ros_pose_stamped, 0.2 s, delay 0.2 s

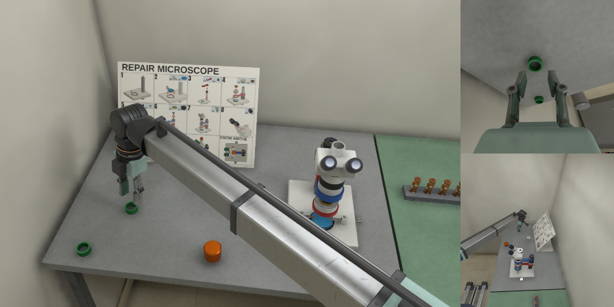R 835 -565 64, 10 15 -98, -86 50 -1, 40. Base. Camera 486 142 891, 9 -73 -67, -99 -12 1
pose: {position: {x: 0.8355, y: -0.5651, z: 0.0638}, orientation: {x: -0.497, y: 0.863, z: 0.043, w: 0.080}}
gripper: {position: 0.0403}
base: {forward: 0.0000, left: 0.0000, turn_left: 0.000}

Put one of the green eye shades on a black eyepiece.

pose: {position: {x: 0.8394, y: -0.5668, z: 0.0451}, orientation: {x: -0.496, y: 0.863, z: 0.050, w: 0.086}}
